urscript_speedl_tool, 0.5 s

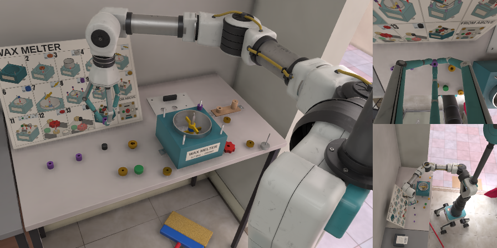R -168 663 782, -1 100 1, 100 1 -7, 12, tips 0 -13 199, 11 6 199, -10 6 200. Base. Camera 753, 8 64 77, 99 -13 0

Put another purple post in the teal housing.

speedl(in_tool([0.064, 0.205, -0.077, 0.00, 0.00, 0.00]), a=5)
rq_move(255)
set_thumb([0.000, 0.000, 0.000])
set_index([-0.001, 0.002, 0.001])
set_middle([0.000, 0.000, 0.000])
set_base([0.000, 0.000, 0.000])
